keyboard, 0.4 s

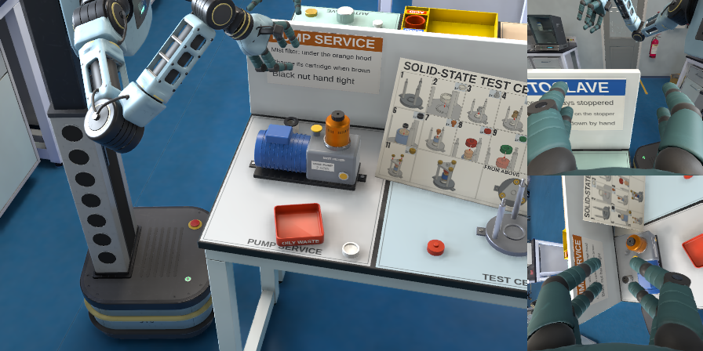R 5 856 1339, 61 72 34, -30 60 -74, 35, tips 19 -25 131, 19 26 132, -19 26 132, -19 -26 132. L -16 957 1745, -24 11 -96, -97 1 24, 112, tips 19 66 131, 19 -66 131, -19 -66 131, -19 66 131. Base. Camera 2050, -3 67 74, 100 5 0

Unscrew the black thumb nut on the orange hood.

R> d43 f54 w15 i4 e19 j19 x7 index 0 -4 0 middle 0 -4 0 ring 0 4 0
